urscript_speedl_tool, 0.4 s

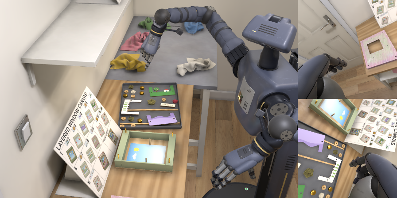R -4 858 1533, -13 88 46, -41 37 -84, 72, tips 15 -12 123, 15 105 124, 6 43 75, -10 40 66, -21 39 59. L 238 812 717, 0 100 0, 99 0 13, 96, tips 15 12 123, 21 -106 124, 4 -106 125, -13 -107 122, -28 -104 102. Base. Camera 1165, -1 59 81, 100 2 0

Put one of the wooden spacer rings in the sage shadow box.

speedl(in_tool([0.073, -0.100, 0.074, 0.02, 0.54, 0.08]), a=5) # right
rq_move(64) # right
set_thumb([0.000, 0.000, 0.000]) # right
set_index([0.000, 0.000, 0.000]) # right
set_middle([0.000, 0.000, 0.000]) # right
set_ring([0.000, 0.000, 0.000]) # right
set_little([0.000, 0.000, 0.000]) # right
speedl(in_tool([0.000, 0.000, 0.000, 0.00, 0.00, 0.00]), a=5) # left
rq_move(0) # left
set_thumb([0.000, 0.000, 0.000]) # left
set_index([0.000, 0.000, 0.000]) # left
set_middle([0.000, 0.000, 0.000]) # left
set_ring([0.000, 0.000, 0.000]) # left
set_little([0.000, 0.000, 0.000]) # left
set_base([0.000, 0.000, 0.000])
